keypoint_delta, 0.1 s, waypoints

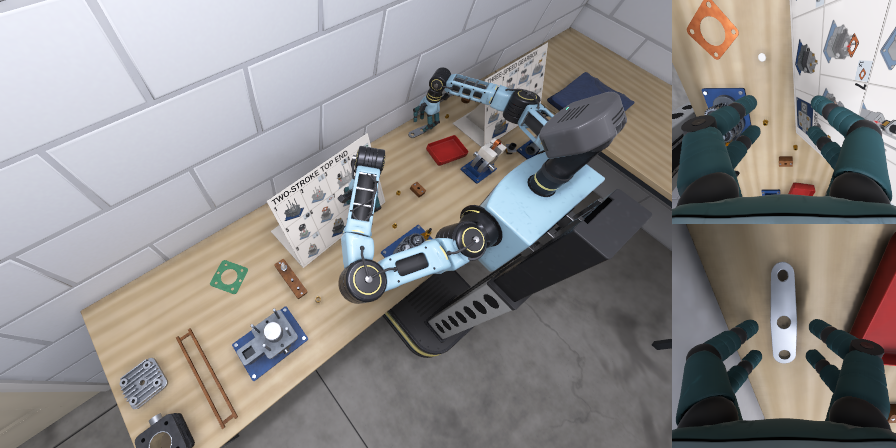R 433 1016 1048, 0 100 0, 51 0 -86, 50, tips 19 -33 131, 19 33 131, -19 33 131, -19 -33 131. L 112 848 511, 0 100 0, -59 0 80, 53, tips 19 35 131, 19 -35 131, -19 -35 131, -19 35 131. Base. Camera 1068, 4 88 46, 100 -4 0

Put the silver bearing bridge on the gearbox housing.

R498534498496499505502500498t501500500i500500500m500501500r500500500 L500500501497501502503499495t500500500i500499500m500500499r500501501 B500500500
